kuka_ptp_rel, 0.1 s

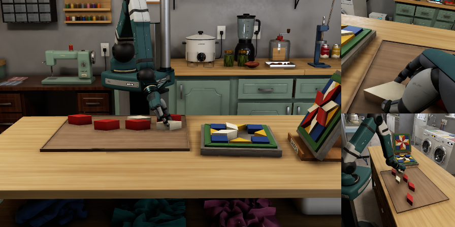R joints -54 34 132 -34 47, 336 433 40, -16 53 -83, 95 30 1, 23, tips 15 19 124, 15 71 126, 7 43 69. Torso joints 653. Base. Camera 1630 1239 506, -82 -50 -27, -52 85 -1

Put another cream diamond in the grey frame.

PTP_REL {A1 -0.39, A2 -0.62, A3 -2.15, A4 5.29, A5 -7.88}
GRIP(7.8)
